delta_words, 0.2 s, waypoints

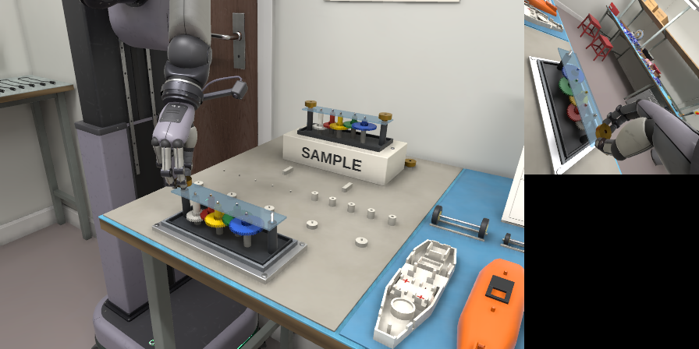R -125 263 586, 0 100 -1, -22 -1 -98, 17, tips 13 23 104, 20 54 105, 5 52 105, -8 36 47. Base. Camera 342, 0 40 92, 100 0 0

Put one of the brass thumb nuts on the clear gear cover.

R right 2 away 1 cw 30 tipright 1 close 15t502517495i499493498m500494498r500500500 B500500500
